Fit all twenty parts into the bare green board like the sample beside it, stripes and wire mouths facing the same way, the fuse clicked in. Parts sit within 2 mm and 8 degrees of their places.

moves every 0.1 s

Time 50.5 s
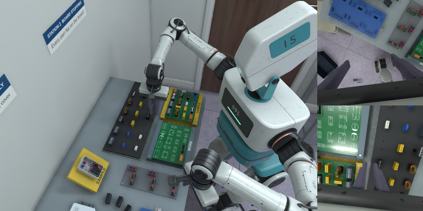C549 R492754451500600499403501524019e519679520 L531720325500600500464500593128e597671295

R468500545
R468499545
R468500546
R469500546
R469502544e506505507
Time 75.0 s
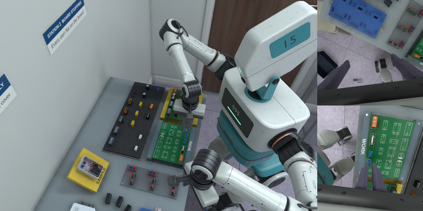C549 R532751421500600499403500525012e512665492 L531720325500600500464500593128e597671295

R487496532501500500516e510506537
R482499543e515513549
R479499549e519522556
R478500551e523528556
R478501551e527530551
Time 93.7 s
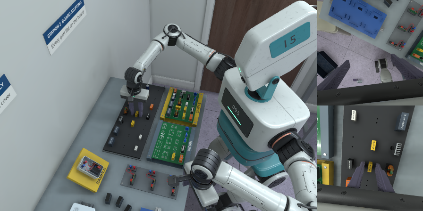C549 R471763454500600500403500525033e514684515 L531720325500600500464500593128e597671295

hold
hold
hold
hold
R500496500
R500489500500500500497
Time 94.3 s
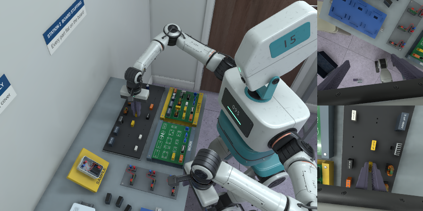C549 R471763454500600500403500525010e514684515 L531720325500600500464500593128e597671295

R500482499
R501479498
R507483492
R515492483e499491493
R524498473e496490488
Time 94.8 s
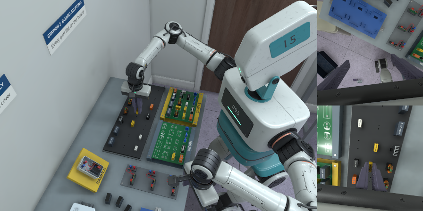C549 R474755450500600500403500525010e514681514 L531720325500600500464500593128e597671295

R531500464e493490483
R535500458
R537500458
R537500458
R536500458
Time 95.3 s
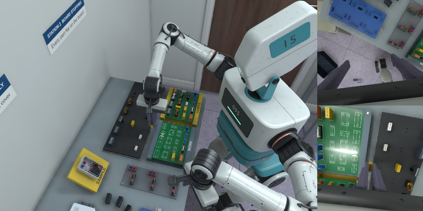C549 R492754431499600500403499525010e510675501 L531720325500600500464500593128e597671295

R536500458e493488463
R536500458e495487460
R535501459e496490459
R533503462
R525506471
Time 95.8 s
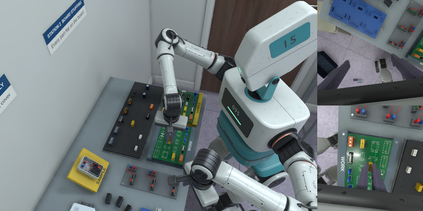C549 R514755407499600501403499525010e507669479 L531720325500600500464500593128e597671295

R515509482
R507509492
R502505498
hold
hold
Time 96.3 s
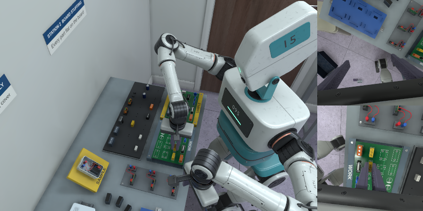C549 R519758402500600500403500525010e507670473 L531720325500600500464500593128e597671295

hold
R500501500
R500502500
R500504500
R500505500
R500505500
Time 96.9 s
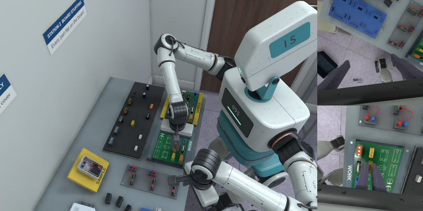C549 R519760402500600500403500525010e506671473 L531720325500600500464500593128e597671295

R500504500
hold
hold
R500500500
hold
hold
hold
R500500500500500500507
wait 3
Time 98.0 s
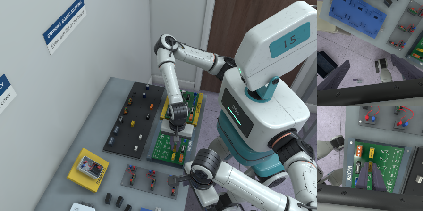C549 R519761402500600500403500525017e506671473 L531720325500600500464500593128e597671295

hold
hold
R500499500
R500492500
R499486500
R498485500
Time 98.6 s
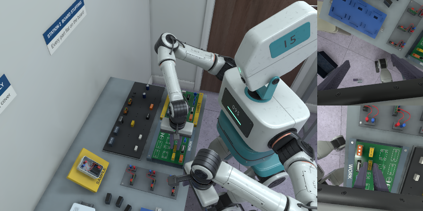C549 R518756402500600500403500525017e507670473 L531720325500600500464500593128e597671295

R495487500
R483493501
R470498502500500500515
R457501502
R449500502
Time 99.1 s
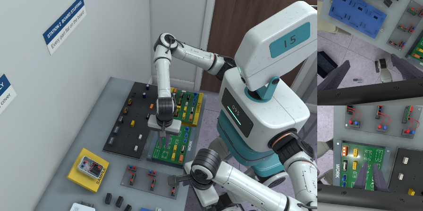C549 R503754402500600500403500525018e506672476 L531720325500600500464500593128e597671295

R445500503
R445502503e496509494
R449507502
R457510502
R471513502
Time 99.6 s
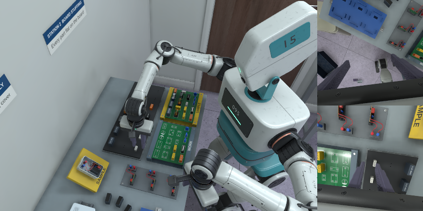C549 R476757403501600500403501525032e503679473 L531720325500600500464500593128e597671295

R484512500
R494507499
hold
hold
R500500500500500500500
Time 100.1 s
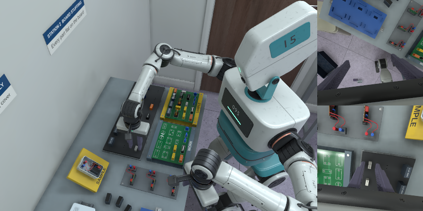C549 R473760403500600500403500525032e503681471 L531720325500600500464500593128e597671295

hold
hold
R501507500
R501514500
R500512500
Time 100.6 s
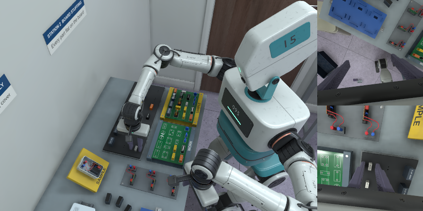C549 R474763403500600500403500524032e502682471 L531720325500600500464500593128e597671295

R500505500
hold
hold
R500500500500500500476
hold
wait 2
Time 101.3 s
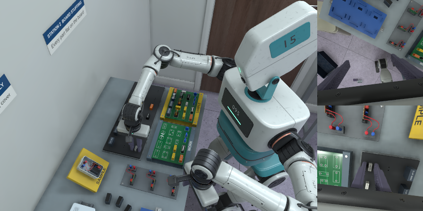C549 R474764403500600500403500524013e502683471 L531720325500600500464500593128e597671295

hold
hold
R500499500
R500493500500500500497
R501485500
R506478501
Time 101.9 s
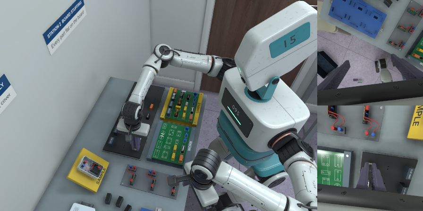C549 R474761403500600500403500524009e502682472 L531720325500600500464500593128e597671295

R514475502
R528482505
R541492507e506485517
R548497508e507485517
R551499509
